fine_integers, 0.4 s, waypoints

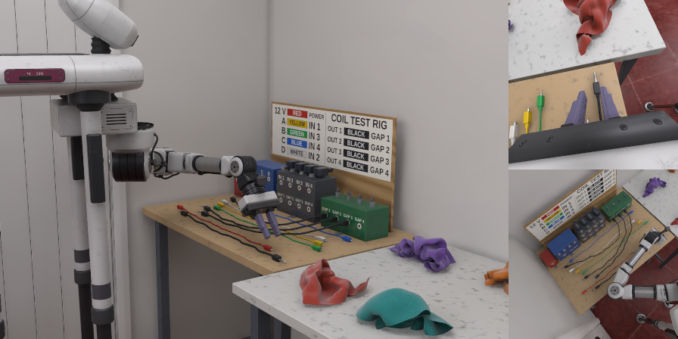R 606 -147 74, 14 -62 -77, -98 -22 0, 26. Base. Camera -157 -1826 617, 38 90 -19, 92 -39 0
60561,-14675,7356,20390,-16331,7400,2584,0,0,0

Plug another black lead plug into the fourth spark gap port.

59265,-15069,6860,19654,-17005,7011,2584,26,-3,0
